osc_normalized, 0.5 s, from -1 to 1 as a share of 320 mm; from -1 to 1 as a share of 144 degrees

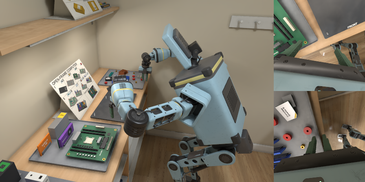R 601 -236 31, 0 2 -100, -94 -35 0, 22. L 430 363 106, -1 0 -100, -34 -94 0, 110. Base. Camera -132 1111 786, 45 -74 -50, -85 -53 2

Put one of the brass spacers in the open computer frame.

[0.132, -0.230, 0.084, -0.064, -0.011, -0.133, 0.61, 0.000, 0.000, 0.000, 0.000, 0.000, 0.000, -1.00, 0.000, 0.000, 0.000]
